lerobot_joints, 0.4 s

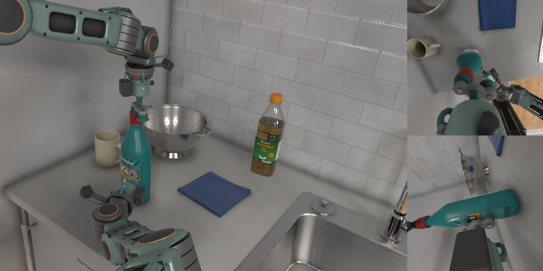R joints 71 -13 56 52 -32 44 2, 682 212 1012, 89 46 0, 1 -2 -100, 0. L joints 124 -1 7 55 16 -69 145, 704 220 1184, 0 0 -100, -44 -90 0, 0. Torso joints 786. Camera 56 -394 1592, 75 48 -45, 58 -81 9
{"right_j1.pos": 71.0, "right_j2.pos": -13.4, "right_j3.pos": 56.2, "right_j4.pos": 51.9, "right_j5.pos": -31.8, "right_j6.pos": 44.1, "right_j7.pos": 2.1, "right_grip.pos": 0, "left_j1.pos": 124.3, "left_j2.pos": -1.0, "left_j3.pos": 7.5, "left_j4.pos": 54.7, "left_j5.pos": 15.6, "left_j6.pos": -68.9, "left_j7.pos": 144.7, "left_grip.pos": 0, "t1.pos": 786.0}

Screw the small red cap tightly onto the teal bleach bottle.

{"right_j1.pos": 70.9, "right_j2.pos": -13.5, "right_j3.pos": 56.1, "right_j4.pos": 51.6, "right_j5.pos": -31.9, "right_j6.pos": 44.1, "right_j7.pos": 2.1, "right_grip.pos": 0, "left_j1.pos": 124.3, "left_j2.pos": -0.2, "left_j3.pos": 7.4, "left_j4.pos": 54.9, "left_j5.pos": 13.4, "left_j6.pos": -69.7, "left_j7.pos": 141.6, "left_grip.pos": 0, "t1.pos": 786.0}
